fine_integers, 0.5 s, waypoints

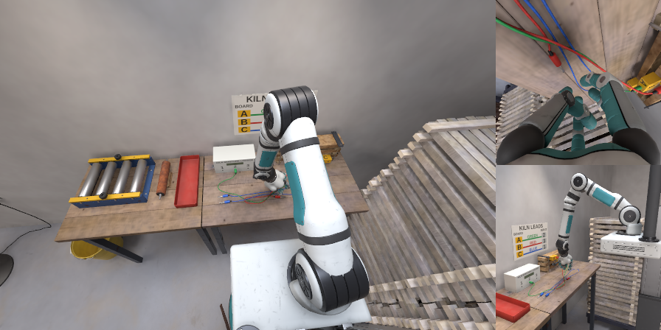R 511 -43 90, 13 -48 -87, 14 -86 49, 38, tips 0 28 100, 18 -6 146, 15 21 147, -16 21 146, -18 -6 147. Base. Camera 16 181 974, 59 -6 -81, -10 -100 0
51115,-4278,8972,26208,2347,1256,3762,0,2807,9999,1750,-557,14638,1543,2120,14704,-1561,2097,14629,-1761,-591,14690,0,0,0

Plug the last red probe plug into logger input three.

49272,-2218,7464,26851,-701,-155,3751,0,2746,9911,1786,-502,14634,1545,2131,14700,-1586,2122,14615,-1766,-603,14688,1,2,1
